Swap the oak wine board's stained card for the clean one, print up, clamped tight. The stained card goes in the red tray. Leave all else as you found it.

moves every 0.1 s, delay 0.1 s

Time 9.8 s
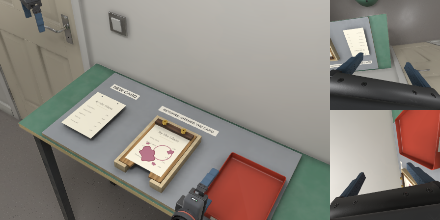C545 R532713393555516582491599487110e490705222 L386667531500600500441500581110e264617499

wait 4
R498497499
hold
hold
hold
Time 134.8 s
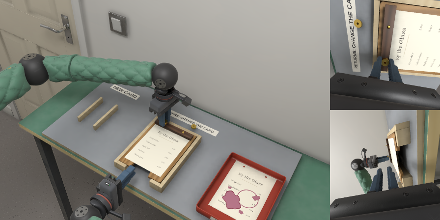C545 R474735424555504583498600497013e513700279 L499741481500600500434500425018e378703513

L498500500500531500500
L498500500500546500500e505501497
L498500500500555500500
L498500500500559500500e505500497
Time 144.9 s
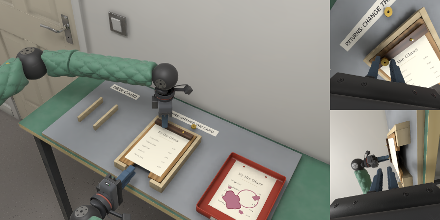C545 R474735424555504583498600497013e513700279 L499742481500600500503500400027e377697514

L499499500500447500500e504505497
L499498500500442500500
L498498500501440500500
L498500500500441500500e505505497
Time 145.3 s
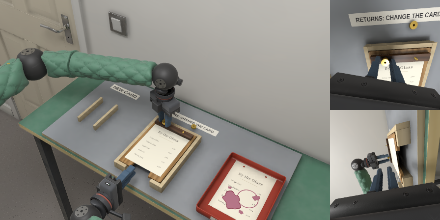C545 R474735424555504583498600497013e513699279 L500741481500600500563500423027e377698514

L499499500500440500500
L499498500500440500500
L498499499500440500500e505504497
L498498500500441500500
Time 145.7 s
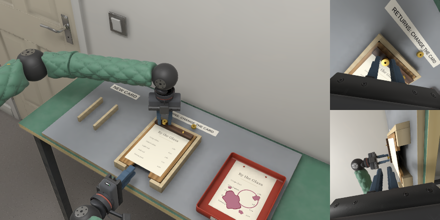C545 R474735424555504583498600497013e513699280 L499742481500600500600500496027e378699514

L499497501500441500500
L499498500500442500500e507504496
L498499500500441500500
L498499500500441500500
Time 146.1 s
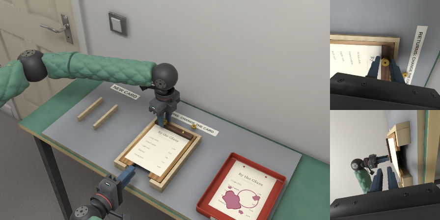C545 R474735424555504583498600497013e513700279 L500741481500600500570500571027e378699514

L499499500500441500500e506506496
L499499500500441500500
L499498500500442500500e504502497
L498499500500440500500
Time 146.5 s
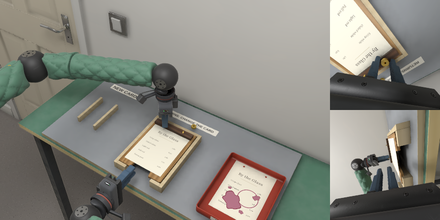C545 R474735424555504583498600497013e513699279 L500741481500600500485500599027e378700514

L499498500500441500500
L498498500500441499500e505507497
L498499500500440499500
L498498501500440500500e504505497
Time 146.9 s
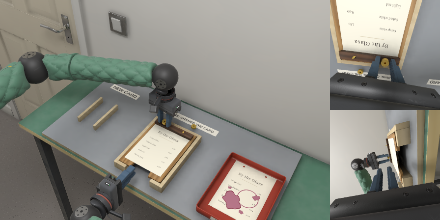C545 R474735424555504583498600497013e513700279 L500742481499600500422500563027e378702514

L499499500500440500500
L499498500500440500500e507503496
L498499500500442500500
L498498500500449500500
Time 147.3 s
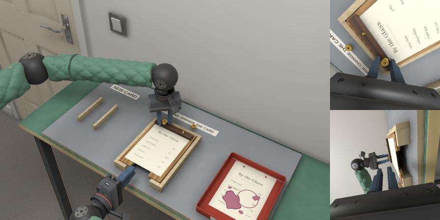C545 R474735424555504583498600497013e513700279 L499741481500600500401500484027e378702514

L498499500500460500500
L499499500500476499500
hold
hold
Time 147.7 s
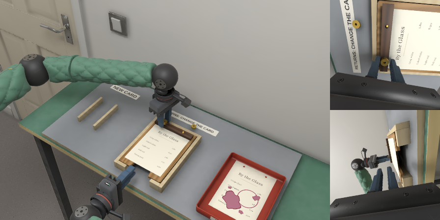C545 R474735424555504583498600497013e513700279 L499742481500600500433500426027e378704513

L498498500500500500473
hold
hold
hold
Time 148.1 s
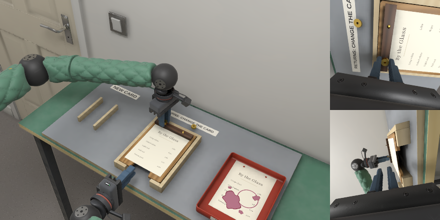C545 R474735424555504583498600497013e513700279 L499742481500600500434500425019e378704514

L499498500500503500500
L499498500500515500500e505497497
L499498500500530500500
L498498500500544500500
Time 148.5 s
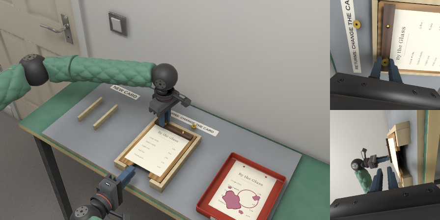C545 R474735424555504583498600497013e513700279 L499742481500600500428500430018e378703514

L498499500500553500500
L498498500500559500500e505500497
L498498499500559500500
L498498499500560500500e505499497
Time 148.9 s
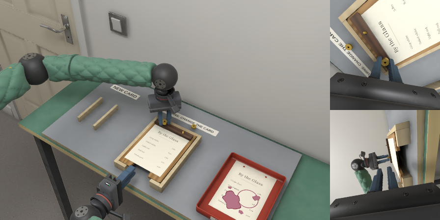C545 R474735424555504583498600497013e513699279 L500742481500600500400500492018e378703514

L498499499500560500500
L498498499500560500500e505499497
L497498499500559500500
L497498500500559500500
